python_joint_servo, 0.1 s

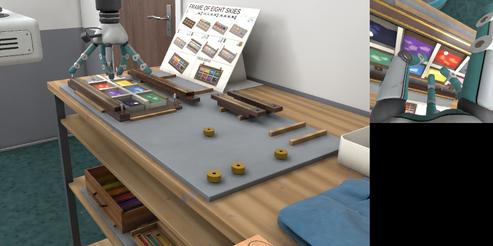R joints -31 32 119 2 29 -29, 445 238 93, -1 1 -100, 52 85 0, 43, tips 0 -30 147, 113 -37 129, 17 24 147, -17 23 146, -111 -36 131. Torso joints 776. Base. Camera -13 -855 369, 51 78 -36, 83 -55 0
arm.servo_j([-0.544, 0.563, 2.075, 0.028, 0.505, -0.504])
arm.gripper.move(0.043)
arm.move_thumb(0.000, -0.030, 0.147)
arm.move_index(0.113, -0.037, 0.129)
arm.move_middle(0.017, 0.024, 0.147)
arm.move_ring(-0.017, 0.023, 0.146)
arm.move_little(-0.111, -0.036, 0.131)
torso.move(0.776)
base.move(0.000, 0.000, 0.000)

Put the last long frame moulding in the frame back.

arm.servo_j([-0.510, 0.613, 1.981, 0.018, 0.546, -0.887])
arm.move_ring(-0.017, 0.024, 0.146)
arm.move_little(-0.114, -0.037, 0.128)
